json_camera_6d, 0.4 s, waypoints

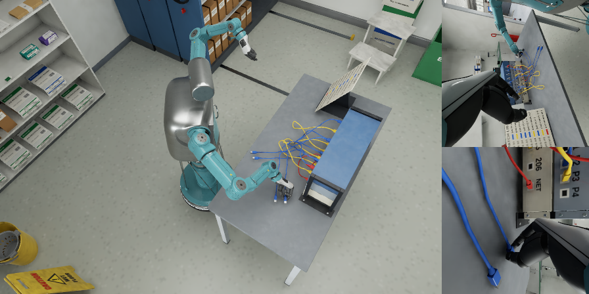R 372 294 1789, -1 94 35, 99 6 -13, 1, tips 15 35 124, 16 58 126, 7 44 65. L 208 -549 1881, 71 34 62, -5 -85 52, 15, tips 15 -26 124, 15 -68 125, 6 -44 74. Base. Camera 2526, -9 -52 -85
{"right": {"position": [0.372, 0.294, 1.789], "rotation": [0.143, -0.348, 0.926, 0.990, 0.055, -0.132], "gripper": 0.001, "thumb": [0.015, 0.035, 0.124], "index": [0.016, 0.058, 0.126], "middle": [0.007, 0.044, 0.065]}, "left": {"position": [0.208, -0.549, 1.881], "rotation": [-0.706, 0.397, 0.587, -0.048, -0.853, 0.520], "gripper": 0.015, "thumb": [0.015, -0.026, 0.124], "index": [0.015, -0.068, 0.125], "middle": [0.006, -0.044, 0.074]}, "base": [0.000, 0.000, 0.000]}

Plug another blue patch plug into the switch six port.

{"right": {"position": [0.367, 0.251, 1.734], "rotation": [0.145, -0.348, 0.926, 0.989, 0.057, -0.133], "gripper": 0.000, "thumb": [0.017, 0.046, 0.120], "index": [0.018, 0.045, 0.121], "middle": [0.007, 0.045, 0.062]}, "left": {"position": [0.207, -0.549, 1.880], "rotation": [-0.705, 0.398, 0.587, -0.048, -0.853, 0.520], "gripper": 0.015, "thumb": [0.015, -0.026, 0.124], "index": [0.015, -0.068, 0.125], "middle": [0.006, -0.044, 0.074]}, "base": [0.000, 0.000, 0.000]}
